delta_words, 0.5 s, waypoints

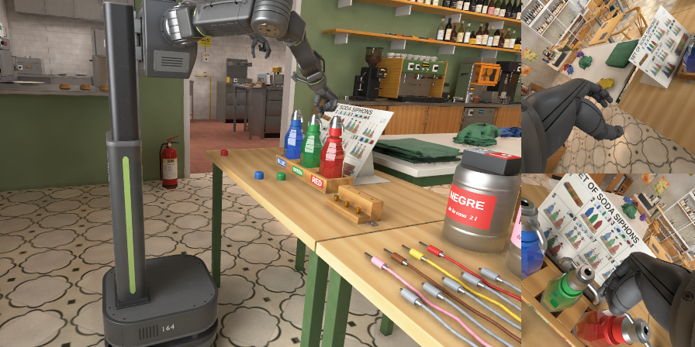R 230 136 1247, 0 100 0, 84 0 55, 0, tips 17 36 68, 16 30 100, 5 36 62, -9 34 56, -19 32 50. L -6 -82 1775, 0 100 -1, -100 0 5, 44, tips 13 -11 104, 20 -68 106, 6 -67 105, -9 -34 56, -18 -33 50. Base. Camera 1123, 1 28 96, 100 -5 0

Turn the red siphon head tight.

R right 40 up 40 near 70 tipaway 0t501501500i498509504m500500500r500500500l500500500 L down 1 near 1 tipaway 0t500500500i500500500m500500500r500500500l500500499 B500500500
